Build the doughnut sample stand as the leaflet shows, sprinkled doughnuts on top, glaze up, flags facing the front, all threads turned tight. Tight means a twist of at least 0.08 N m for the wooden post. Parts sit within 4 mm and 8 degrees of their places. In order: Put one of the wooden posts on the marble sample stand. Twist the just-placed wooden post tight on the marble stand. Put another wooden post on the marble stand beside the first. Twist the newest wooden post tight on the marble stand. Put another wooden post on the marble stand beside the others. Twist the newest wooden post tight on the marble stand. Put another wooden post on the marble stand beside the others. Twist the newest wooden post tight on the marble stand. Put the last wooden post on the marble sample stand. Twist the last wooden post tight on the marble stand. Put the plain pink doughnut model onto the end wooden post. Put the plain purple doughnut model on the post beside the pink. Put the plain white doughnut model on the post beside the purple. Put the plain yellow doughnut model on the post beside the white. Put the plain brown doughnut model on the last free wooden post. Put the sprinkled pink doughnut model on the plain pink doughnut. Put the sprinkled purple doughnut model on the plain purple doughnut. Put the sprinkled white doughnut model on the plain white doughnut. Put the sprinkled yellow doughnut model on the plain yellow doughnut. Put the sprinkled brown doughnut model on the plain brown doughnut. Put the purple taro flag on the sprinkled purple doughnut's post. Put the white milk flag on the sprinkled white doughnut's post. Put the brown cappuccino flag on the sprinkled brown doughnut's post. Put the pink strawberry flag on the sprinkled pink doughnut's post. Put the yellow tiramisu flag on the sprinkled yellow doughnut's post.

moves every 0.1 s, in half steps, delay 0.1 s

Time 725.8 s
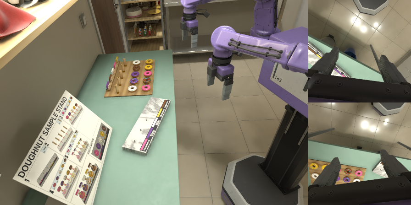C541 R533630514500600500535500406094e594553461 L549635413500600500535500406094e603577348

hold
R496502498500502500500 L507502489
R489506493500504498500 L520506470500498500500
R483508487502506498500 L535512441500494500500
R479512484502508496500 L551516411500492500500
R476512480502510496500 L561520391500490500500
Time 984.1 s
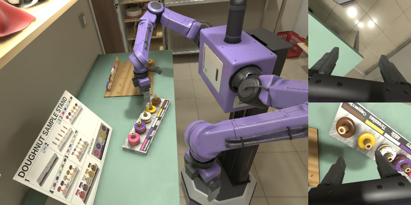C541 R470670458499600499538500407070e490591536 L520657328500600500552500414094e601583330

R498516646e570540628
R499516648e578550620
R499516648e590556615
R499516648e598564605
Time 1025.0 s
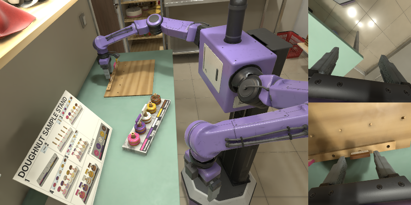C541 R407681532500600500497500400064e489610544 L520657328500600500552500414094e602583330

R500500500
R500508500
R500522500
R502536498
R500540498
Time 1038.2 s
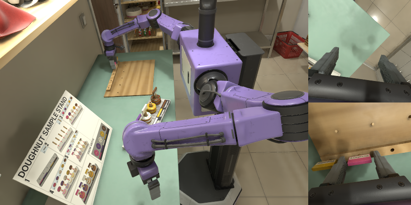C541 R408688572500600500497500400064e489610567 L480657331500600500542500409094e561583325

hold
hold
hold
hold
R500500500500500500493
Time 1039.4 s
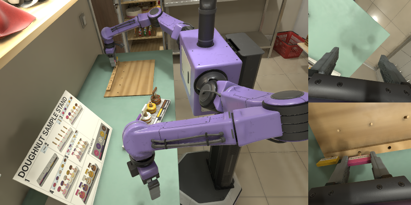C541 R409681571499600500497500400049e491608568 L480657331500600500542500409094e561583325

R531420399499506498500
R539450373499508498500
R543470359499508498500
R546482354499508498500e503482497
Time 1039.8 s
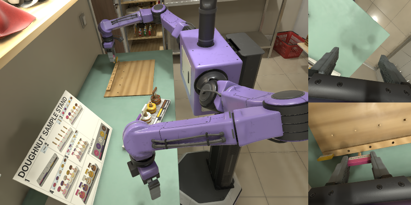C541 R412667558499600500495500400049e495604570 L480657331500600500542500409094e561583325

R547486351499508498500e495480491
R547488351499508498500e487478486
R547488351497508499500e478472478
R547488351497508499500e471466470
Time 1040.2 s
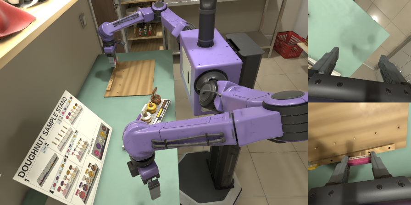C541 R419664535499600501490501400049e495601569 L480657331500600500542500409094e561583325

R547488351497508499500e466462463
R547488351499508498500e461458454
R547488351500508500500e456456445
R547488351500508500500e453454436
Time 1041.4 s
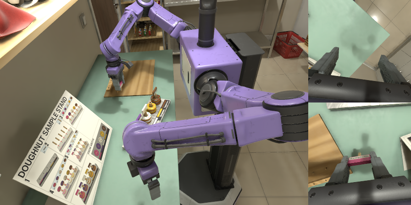C541 R439659465500600500477500403049e476581537 L480657331500600500542500409094e561583325

R546492349497508499500e481482374
R547492351497508499500e488486371
R549492351497508499500e494492369
R549492351498508501500e500498369
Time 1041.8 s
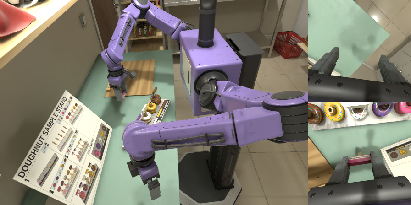C541 R445657442500600501473501404049e472577517 L480657331500600500542500409094e561583325

R549492351498508501500e508506367
R545496352498508501500e515514368
R543502359498508501500e519522373
R538522380
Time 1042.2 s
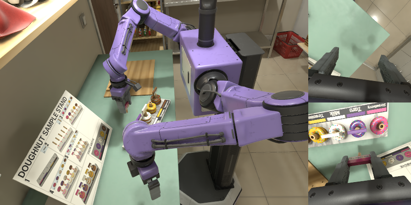C541 R452656419500600501469501405049e472577496 L480657331500600500542500409094e561583325

R531544405497504499500
R519558439
R510558467
R504542486
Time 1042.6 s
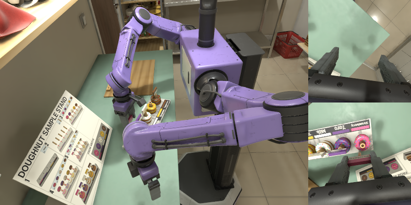C541 R457661402500600501466501406049e474582480 L480657331500600500542500409094e561583325

hold
hold
hold
R500502500
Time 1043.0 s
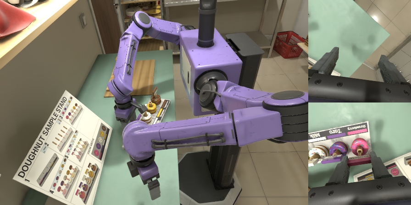C541 R457666400500600500466500406049e474585478 L480657331500600500542500409094e561583325

hold
hold
R500508500
R500516500
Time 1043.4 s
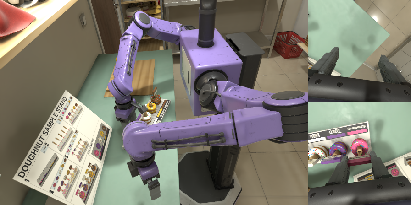C541 R457666400500600500466500406049e474585478 L480657331500600500542500409094e561583325

R502524499
R500526500
R500526500e494514496
R500524500e493514498
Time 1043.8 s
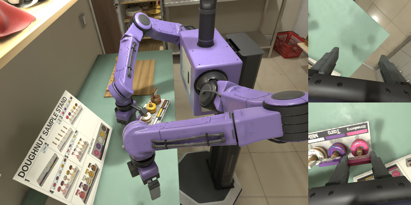C541 R457669400500600500466500406049e473586477 L480657331500600500542500409094e561583325

R500518500e495512497
R500510500e497506499
Re500502500
hold
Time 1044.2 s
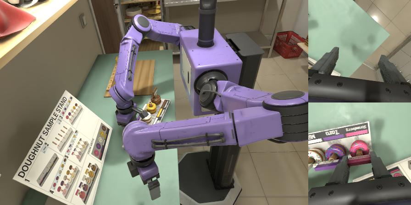C541 R457673400501600500466500406049e473588477 L480657331500600500542500409094e561583325

hold
R500502500500502500510
R500502500500502500509
hold
hold
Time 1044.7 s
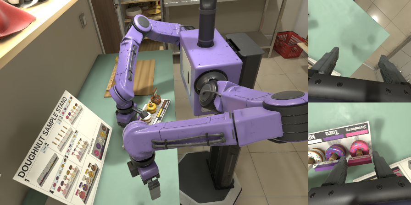C541 R457673400500600500466500406058e473588477 L480657331500600500542500409094e561583325

R501500502
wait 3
R500474500
R499450504500498500506
R493428528e502462537
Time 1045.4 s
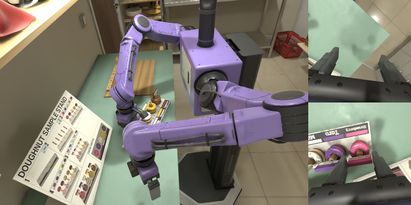C541 R457673400500600500465500406058e473588477 L480657331500600500542500409094e561583325

R484426560500496500500e495456565
R476446597500496500500e486458596
R466474625500494500500e481466614
R463498639502494499500e481478625
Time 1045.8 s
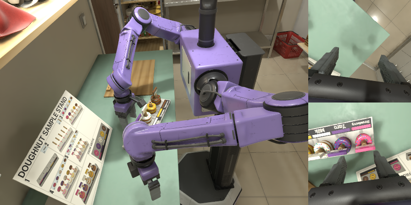C541 R456662407500600499467499406064e473581485 L480657331500600500542500409094e561583325

R461510646502494499500e484488628
R463514647502494499500e491496630
R463514647502492499500e497500630
R463514647502492499500e506506629
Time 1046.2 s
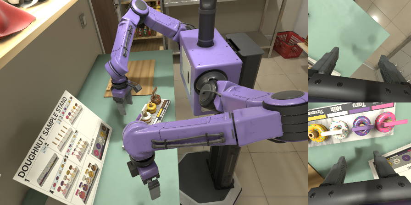C541 R450662429500600499470499405064e470578506 L480657331500600500542500409094e561583325

R461514648502492499500e513512626
R461516648502494499500e519518625
R461516648502494499500e527524624
R461514648502494499500e532528620
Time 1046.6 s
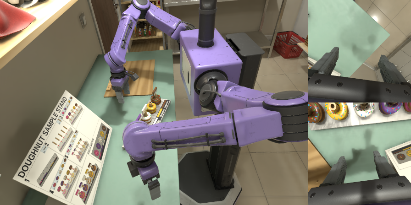C541 R444664452500600499474499404064e472579526 L480657331500600500542500409094e561583325

R461514648502492499500e539532616
R462514650502492499500e543538608
R462516650502492499500e550540604
R463516647502494499500e553544596
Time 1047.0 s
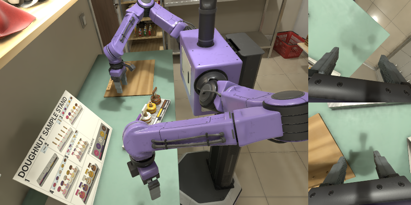C541 R439666475500600499477499403064e478584545 L480657331500600500542500409094e561583325

R463516647502494499500e555546587
R461514648502494499500e554548579
R461514648502492499500e553550571
R461514648e553548562
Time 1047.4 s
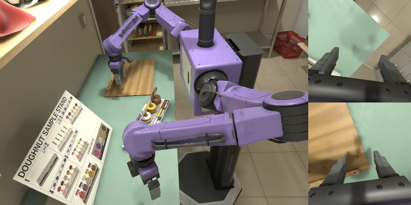C541 R433668498500600499481499402064e487592559 L480657331500600500542500409094e561583325

R462516650503494501500e550548553
R462516650503494501500e547546545
R462514650503492501500
R462514650502492499500
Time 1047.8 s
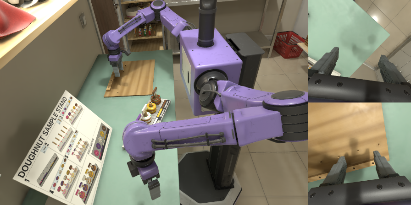C541 R427670521500600499484499401064e495599569 L480657331500600500542500409094e561583325

R459514649502492499500
R459514649502494499500
R461516648502494499500
R462514650503494501500
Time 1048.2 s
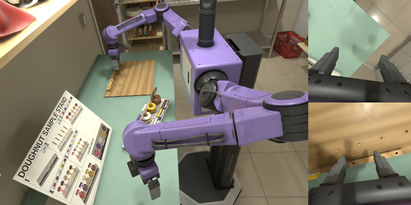C541 R421672544500600499489499401064e500604572 L480657331500600500542500409094e561583325

R462514650503494501500e489514498
R462514650503494501500e476514491
R461514648502492499500e465514482
R463516641502492499500
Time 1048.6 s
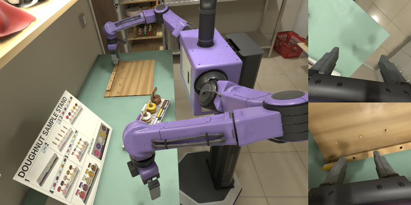C541 R416674567500600499492499400064e499606572 L480657331500600500542500409094e561583325

R466518630503492501500
R474528597
R484536565
R492530532
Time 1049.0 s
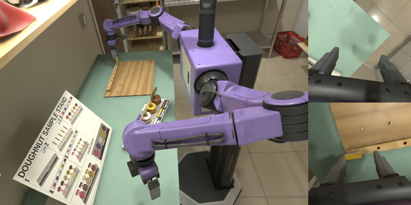C541 R411677588500600499496499400064e491608568 L480657331500600500542500409094e561583325

hold
hold
hold
R500502500
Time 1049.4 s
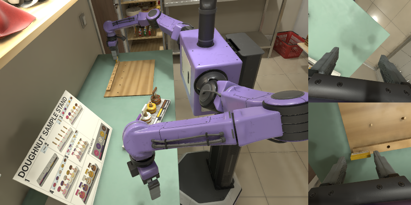C541 R410680592500600500496500400064e488610567 L480657331500600500542500409094e561583325

hold
R497510499
R497522497500502500500
R494534496
R497542497
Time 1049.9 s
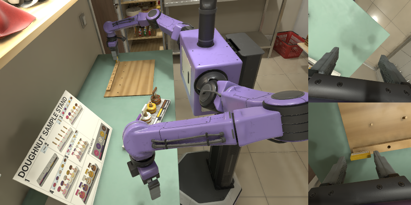C541 R410682592500600500496500400064e488610566 L480657331500600500542500409094e561583325

R497536499
hold
hold
hold
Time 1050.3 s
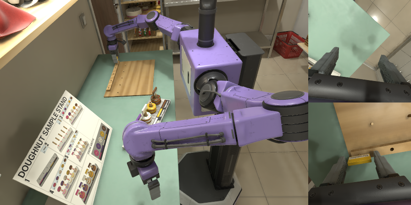C541 R409687592500600500496500400064e486612565 L480657331500600500542500409094e561583325

R502500499500500500480
hold
R500500500
hold
hold
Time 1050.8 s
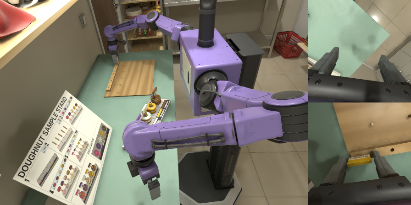C541 R409688591500600500496500400059e487612565 L480657331500600500542500409094e561583325

hold
hold
R500500500500500500493
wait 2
R500474500
R503448495
R513422475500502500500
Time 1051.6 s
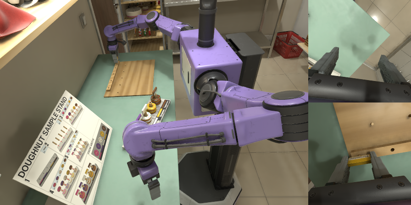C541 R409687592500600500495500400049e486612565 L480657331500600500542500409094e561583325

R527410449
R545424413500506500500e574478545
R557442388499506498500
R565462373499508498500
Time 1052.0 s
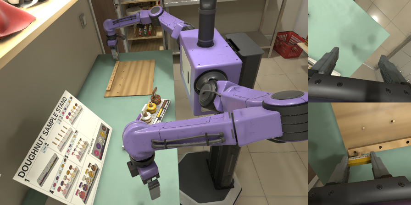C541 R412675585499600500494500400049e494607570 L480657331500600500542500409094e561583325

R567470366499508498500
R568474363499508498500
R567474361497508499500
R568476363497508499500
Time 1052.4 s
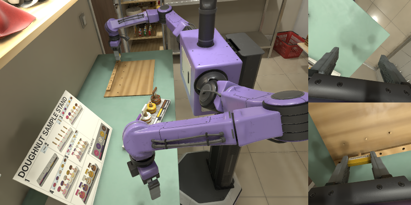C541 R422669565499600501490501401049e505608575 L480657331500600500542500409094e561583325

R570478362497508499500
R570478363499510498500
R570478363499510498500
R570480363499510498500e489480493
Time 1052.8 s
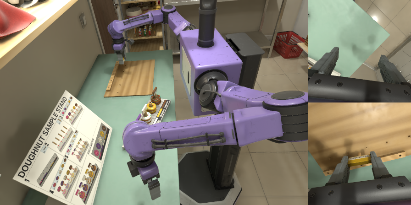C541 R432665543499600501485500401049e509609577 L480657331500600500542500409094e561583325

R570480363497508499500e482476489
R570482363497508499500
R570482363497508499500
R570484362497508499500
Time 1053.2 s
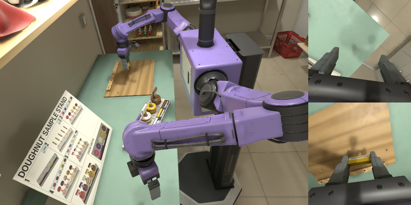C541 R442662522499600501481501402049e507605575 L480657331500600500542500409094e561583325

R569484361497508499500
R569486361497508499500e445426443
R570486362497508499500e440424429
R572488362497510499500e439424419
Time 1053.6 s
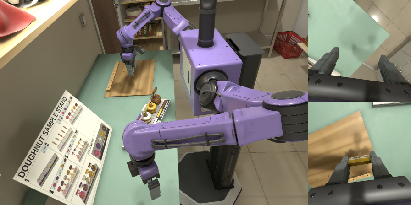C541 R452660500499600501476501403049e499594569 L480657331500600500542500409094e561583325

R572488362497510499500e439424407
R571490360497508499500e441426393
R571490360497508499500e446430383
R570494362497508499500e452438377
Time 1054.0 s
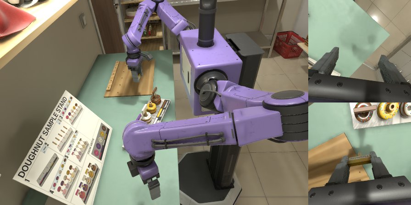C541 R462657479499600501471501404049e489581555 L480657331500600500542500409094e561583325

R568500369497510497500e460448374
R557522388e461468384
R545542413e464486400
R530556444497502499500e465504427
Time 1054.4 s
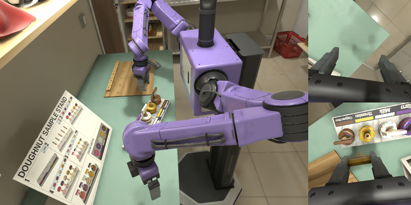C541 R472657458500600501467501406049e482572535 L480657331500600500542500409094e561583325

R517558469e471512451
R508542485e480512473
R504524494e490508489
hold
